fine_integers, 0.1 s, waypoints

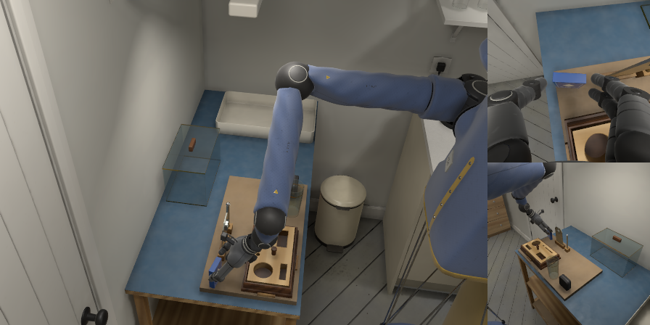R 805 143 121, 54 -13 -83, -22 -97 1, 79, tips 0 -52 177, 15 50 178, -15 50 178. Base. Camera 577 1145 1463, 12 -75 -66, -99 -17 2
80522,14252,12102,29178,-3250,8924,7867,0,-5151,17689,1517,4960,17815,-1517,4972,17815,0,0,0

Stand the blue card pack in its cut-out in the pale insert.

81886,14042,9996,29276,-3259,8876,7929,0,-5182,17691,1517,4996,17818,-1517,5009,17818,-26,22,1
